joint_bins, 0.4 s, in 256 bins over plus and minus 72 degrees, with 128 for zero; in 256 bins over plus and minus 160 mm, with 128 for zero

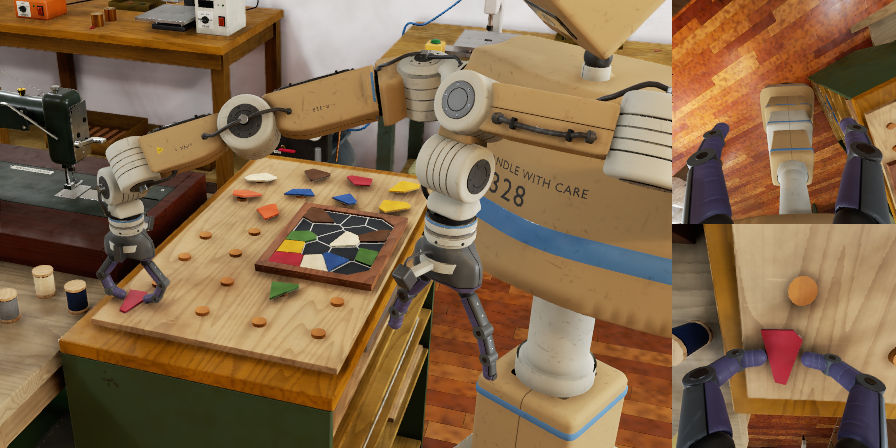R joints 78 45 -135 19 -54 45 -35, 378 -646 15, 0 0 -100, -47 88 0, 36, tips 0 -27 130, 0 26 130. L joints 115 -6 -95 85 -84 25 -88, 346 18 243, 0 0 -100, 0 -100 0, 126, tips 0 75 146, 0 -74 147. Torso joints 569. Base. Camera 1066 543 853, -63 -63 -45, -71 71 1

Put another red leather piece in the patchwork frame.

128 128 127 128 129 129 129 55 128 131 128 128 124 128 128 128 128 128 128 128 128 255 128 128 128 128 128 128 128 128 128 128
